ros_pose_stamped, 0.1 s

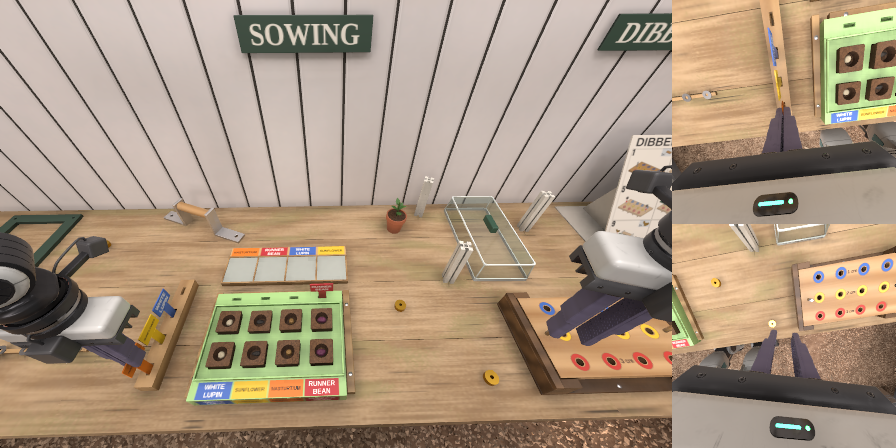R 299 -330 195, 0 0 -100, -28 -96 0, 27. L 298 343 86, 0 0 -100, 4 -100 0, 1. Base. Head 0 46. Camera 151 0 562, 69 0 -72, 0 -100 0
right_pose: {position: {x: 0.2993, y: -0.3300, z: 0.1950}, orientation: {x: 0.990, y: -0.139, z: 0.000, w: 0.001}}
right_gripper: {position: 0.0272}
left_pose: {position: {x: 0.2980, y: 0.3427, z: 0.0861}, orientation: {x: 1.000, y: 0.019, z: 0.001, w: 0.000}}
left_gripper: {position: 0.0013}
base: {forward: 0.0000, left: 0.0000, turn_left: 0.000}
head: {pan: -0.001, tilt: 0.802}

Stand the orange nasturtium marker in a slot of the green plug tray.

right_pose: {position: {x: 0.2992, y: -0.3301, z: 0.1951}, orientation: {x: 0.990, y: -0.139, z: 0.001, w: 0.001}}
left_pose: {position: {x: 0.2997, y: 0.3409, z: 0.1182}, orientation: {x: 1.000, y: 0.012, z: -0.001, w: 0.000}}
left_gripper: {position: 0.0003}
